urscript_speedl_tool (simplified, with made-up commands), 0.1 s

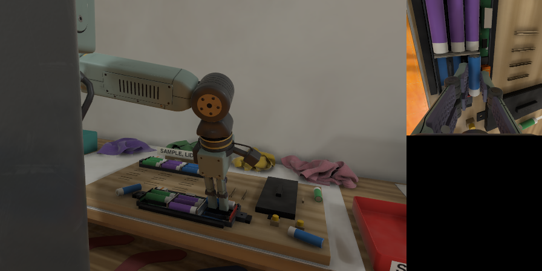R 51 257 575, 13 93 35, 32 -37 87, 17. Base. Camera 316, 1 20 98, 100 -5 0

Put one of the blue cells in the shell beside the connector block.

speedl(in_tool([0.000, -0.011, 0.012, 0.00, 0.00, 0.00]), a=5)
rq_move(197)
set_base([0.000, 0.000, 0.00])
